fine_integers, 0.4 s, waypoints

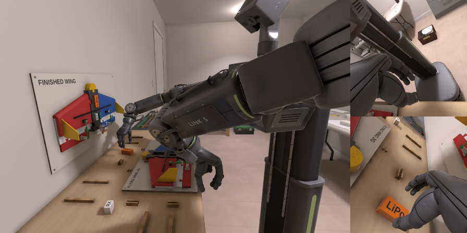R 605 -378 63, 0 0 -100, 52 85 0, 55, tips 12 5 105, 20 73 106, 5 73 105, -8 34 55, -18 33 50. L 344 199 151, 0 0 -100, 97 25 0, 22, tips 13 -22 104, 20 -56 105, 6 -56 105, -8 -34 55, -18 -33 50. Base. Camera 489 564 426, -17 -96 -23, -98 18 -3
60538,-37766,6332,-8550,-30189,33,5499,1242,535,10490,2001,7285,10559,505,7304,10547,-824,3396,5504,-1756,3254,4970,34351,19945,15141,-19207,-24844,42,2159,1257,-2196,10448,2012,-5598,10510,570,-5630,10548,-804,-3393,5522,-1774,-3277,5004,0,0,0

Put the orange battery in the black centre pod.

60641,-38068,5233,-8527,-30285,4,4858,1241,815,10489,2000,6728,10560,504,6610,10551,-831,3438,5467,-1813,3251,4899,34344,19954,15140,-19205,-24845,48,2191,1291,-2155,10439,2015,-5658,10512,568,-5633,10544,-807,-3384,5520,-1756,-3287,5004,-9,-8,0
